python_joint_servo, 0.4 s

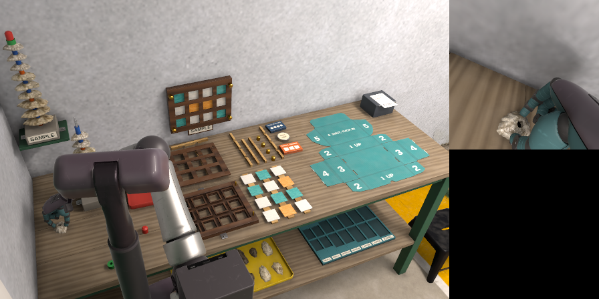R joints -3 54 35 81 3 27 -56, 563 341 23, 0 0 -100, 29 96 0, 15, tips 15 26 125, 15 69 126, 6 43 75, -10 40 66, -22 39 60. Torso joints 621. Base. Camera -525 164 1152, 71 -30 -64, -38 -92 1
arm.servo_j([-0.053, 0.937, 0.619, 1.406, 0.046, 0.479, -0.970])
arm.gripper.move(0.015)
arm.move_thumb(0.015, 0.026, 0.125)
arm.move_index(0.015, 0.069, 0.126)
arm.move_middle(0.006, 0.043, 0.075)
arm.move_ring(-0.010, 0.040, 0.066)
arm.move_little(-0.022, 0.039, 0.060)
torso.move(0.621)
base.move(0.000, 0.000, 0.000)

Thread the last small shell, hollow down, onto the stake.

arm.servo_j([-0.138, 0.865, 0.498, 1.483, 0.087, 0.338, -0.777])
arm.gripper.move(0.013)
arm.move_thumb(0.015, 0.027, 0.124)
arm.move_index(0.015, 0.068, 0.125)
arm.move_ring(-0.011, 0.040, 0.066)
arm.move_little(-0.021, 0.040, 0.059)
